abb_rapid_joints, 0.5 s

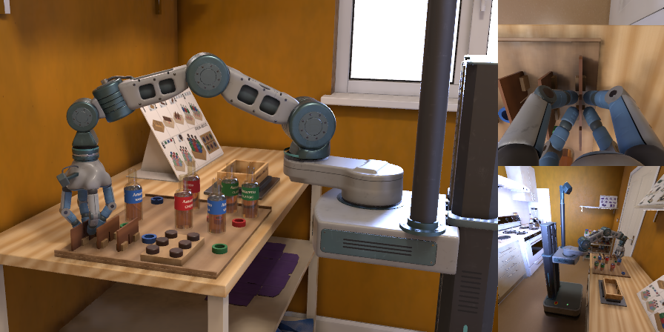R joints 11 -37 57 58 0 65 70, 686 197 844, 0 0 -100, 72 -69 0, 19, tips 0 -20 158, 19 0 158, 0 19 158, -19 0 158. Torso joints 570. Base. Camera -69 1365 1331, 29 -93 -25, -95 -30 1
MoveAbsJ [10.7,-36.8,57.1,57.9,-0.2,64.6,69.9], vmax, fine, tool0;
g_MoveTo 19.3;
Set_thumb [0.0,-19.5,157.6];
Set_index [18.8,0.0,157.8];
Set_middle [0.0,18.8,157.8];
Set_ring [-18.8,0.0,157.8];
Set_torso [570.2];
Set_base [0.0,0.0,0.0];

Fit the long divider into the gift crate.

g_MoveTo 0.0;
Set_thumb [0.0,-9.6,155.5];
Set_index [6.0,0.0,153.4];
Set_middle [0.0,6.0,153.4];
Set_ring [-6.2,0.0,153.5];
Set_base [-0.1,0.0,0.0];
